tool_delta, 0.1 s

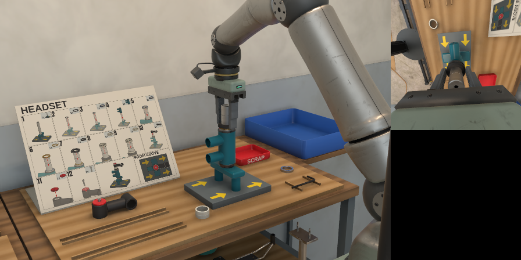R 74 362 1199, 0 100 0, -52 0 85, 47. Camera 581, -1 30 95, 100 3 0

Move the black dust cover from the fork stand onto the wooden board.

R500500493500500500489
